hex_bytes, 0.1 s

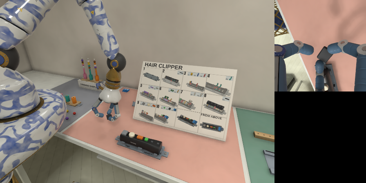R -145 396 555, -24 97 -7, 92 25 30, 32, tips 0 -23 131, 22 11 132, -22 11 132. Base. Camera 467, -1 44 90, 100 2 0

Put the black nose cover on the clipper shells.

70F8EB7A37F5858932E17800800800800800800800800800800800800
